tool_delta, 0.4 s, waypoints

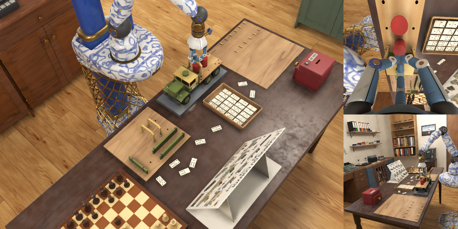R 40 1213 1225, -6 100 -5, 31 -3 -95, 4, tips 0 -9 145, 6 1 145, -13 7 146. Base. Camera 1398, -5 80 60, 100 6 0

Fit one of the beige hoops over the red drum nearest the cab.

R500498503498499502496t500509495i487496492m516490490 B500500500
